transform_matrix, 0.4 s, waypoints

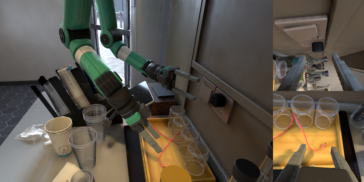R 163 -270 128, 58 -14 -80, -13 -99 8, 55. L 307 -173 263, 48 -88 0, 0 0 100, 58. Base. Camera 39 -666 520, 12 88 -46, 99 -13 2
right matrix: 0.801 -0.134 0.583 0.163 -0.061 -0.988 -0.143 -0.270 0.595 0.079 -0.800 0.128; gripper: 0.055
left matrix: 0.876 0.004 0.482 0.307 0.482 0.004 -0.876 -0.173 -0.006 1.000 0.002 0.263; gripper: 0.058
base: 0.000 0.000 0.000

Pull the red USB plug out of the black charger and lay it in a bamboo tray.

right matrix: 0.802 -0.137 0.581 0.161 -0.056 -0.986 -0.156 -0.270 0.595 0.093 -0.799 0.131
left matrix: 0.876 0.005 0.483 0.307 0.483 0.001 -0.876 -0.174 -0.005 1.000 -0.001 0.263
